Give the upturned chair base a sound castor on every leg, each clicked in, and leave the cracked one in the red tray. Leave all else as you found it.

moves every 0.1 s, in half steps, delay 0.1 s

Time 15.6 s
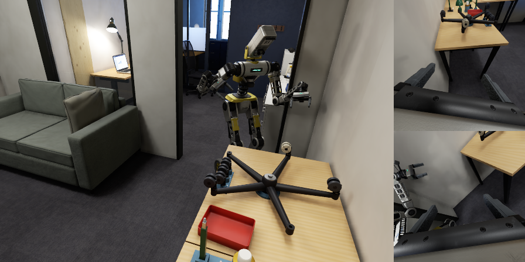C526 R563625668573556461436536432110e516640745 L692639647468551420416524549110e687658741

hold
B501500498
B502500493
B504500486
B505500478
B507500471
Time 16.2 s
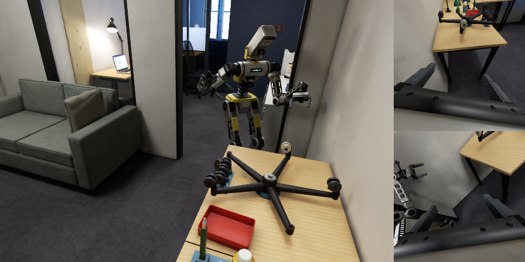C526 R560625669572556459434536434110e516640747 L689639644465550421417524551110e687658739

L498500499 B509500464
B512499457
R498500499 B513499451
B514499446
R499500502 B515499441
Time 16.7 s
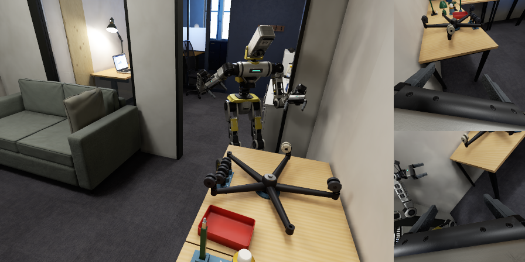C526 R548625673565556448425536445110e516640756 L671639629453551427426524564110e684658724

L498500499 B517499435
B518499430
B519499427
B520499424
B521499421
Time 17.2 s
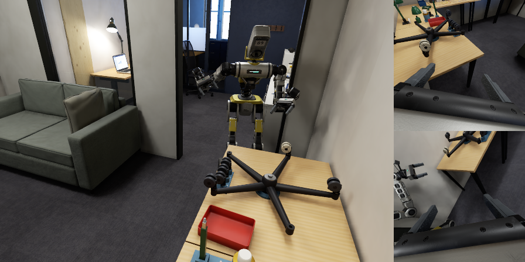C526 R530625685549556433413536466110e521640773 L637639610436551442445524580110e675658700

B521498419
B521498417
B522498416
L500500500 B522499416
R500500500 B522499417
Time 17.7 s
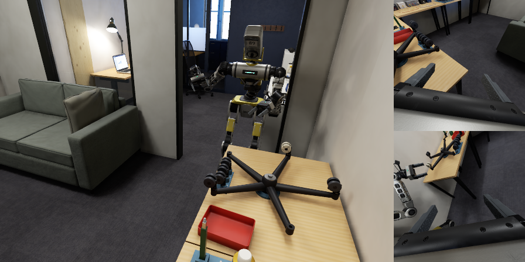C526 R513625704526555421407536495110e531640790 L591639600422551464473524593110e656658673

B521498418
B521498419
B520498421
B520499424
B519499428
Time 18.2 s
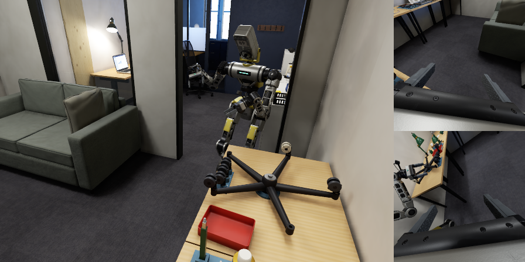C526 R502625728501556417410536523110e546640804 L546639604414551490502524597110e629658655

B518499433
B516499437
B515499442
B514499447
L502500499 B512499454
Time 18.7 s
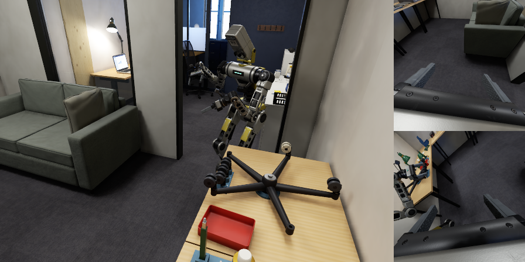C526 R500625747481555419418536544110e561640811 L512639617414551511526524594110e604658646

B510500460
R501500498 B508500466
B507500473
B505500480
L501500498 B504500488
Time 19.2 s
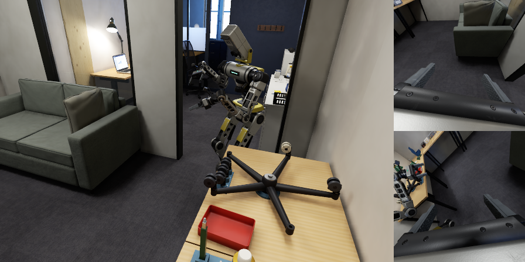C526 R500625758471556422424536554110e570640814 L496639627417551522538524590110e589658644

B502500495
R498500499 B503500499
B507500501
B513500502
B519500503
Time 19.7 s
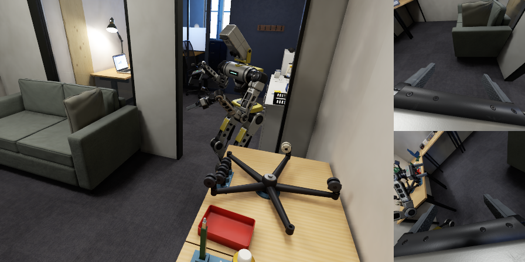C526 R498625758470555423425536555110e570640813 L492638627417550523539524589110e586658643

B525500503
B530500504
B535500505
B540500506
B545500506
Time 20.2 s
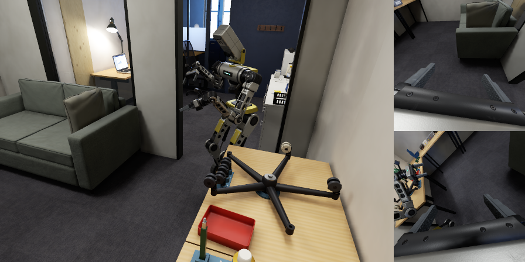C526 R484625749471556422424536554110e556640806 L480639618416550522537524590110e574658636

B549501507
B553501507
B557500508
B561500508
B564501509
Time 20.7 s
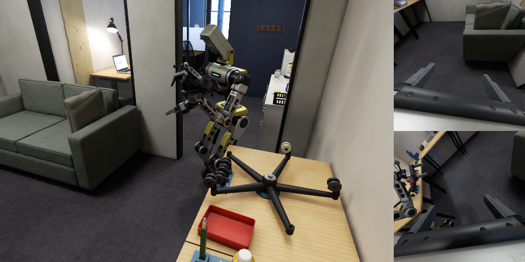C526 R458625732473556421423536552110e530640792 L457639601416551519535524591110e552658622

R501500498 B566501509
B569501510
L500500500 B571500510
B572500510
B573501510
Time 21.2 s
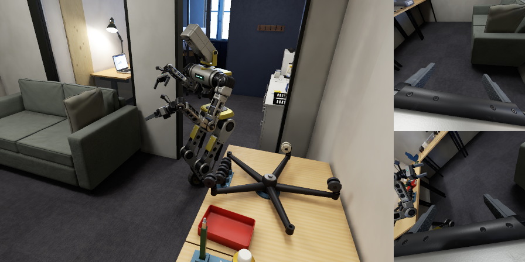C526 R428625711476556421421536550110e495640772 L432639580415551517532524592110e523658603

B574501510
B574501510
B573501510
B573501510
B572500510
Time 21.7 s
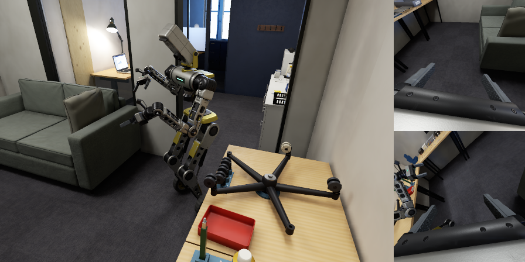C526 R390625683479556420419536546110e458640748 L399639552415551513528524593110e493658580

B570500510
B568501510
B566501509
B563501509
B559500508
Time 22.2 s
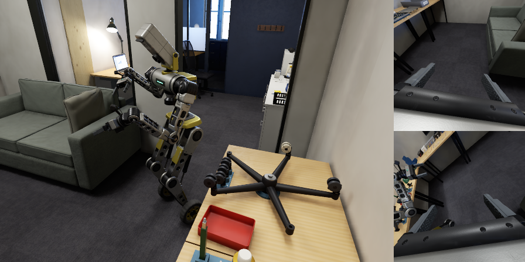C526 R358625657482556419418536543110e424640724 L373639526414551510525524594110e465658558

B555500508
B552500507
B548500507
B543500506
B538501505
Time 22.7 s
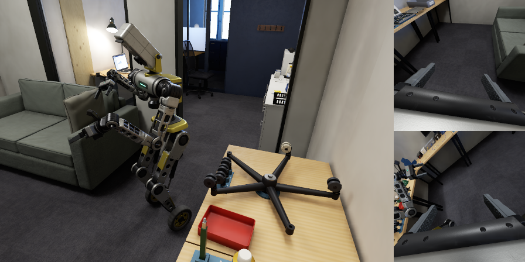C526 R335625636484556418416536541110e397640705 L353639507414551507522524595110e443658540

B533501504
B528500504
B523500504
B517500503
B512500501
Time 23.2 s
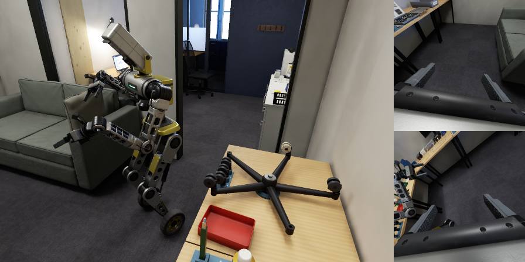C526 R322625625486556418416536540110e382640693 L342639495414551506521524595110e431658529

hold
B502500502
B501500507
B502500514
B503500522
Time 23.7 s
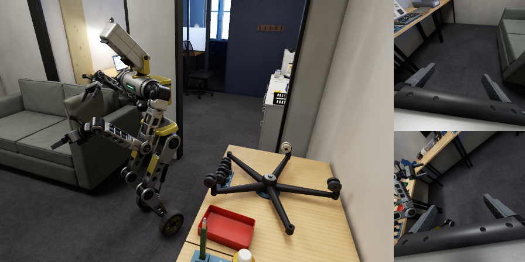C526 R320625622487556418415536538110e379640691 L342639492414551505519524595110e429658527

B504500529
L502500499 B505500535
B506500541
R501500498 B507500547
B508500553
